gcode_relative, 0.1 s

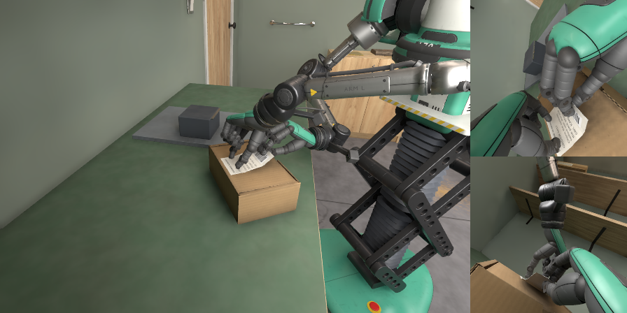R 508 0 103, 88 5 -47, 47 2 88, 0, tips 15 47 123, 24 58 125, 6 58 125, -10 43 56, -22 42 51. L 584 0 99, 42 5 -91, -7 100 2, 17, tips 15 -24 124, 15 -69 126, 6 -43 75, -10 -40 66, -22 -39 59. Base. Camera 747 515 425, -26 -82 -51, -96 29 2

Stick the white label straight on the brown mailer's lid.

T2 G91 G1 X-0.5 Y-0.4 Z-2.6 A0.0 B0.0 C0.0 S17.3
